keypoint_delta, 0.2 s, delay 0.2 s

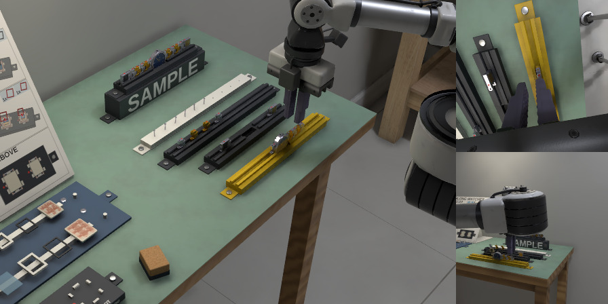R 175 811 1126, 0 100 1, 78 0 -62, 12. Camera 1688, 4 63 78, 100 -7 0

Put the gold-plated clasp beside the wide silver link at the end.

R473495543494500505505500496
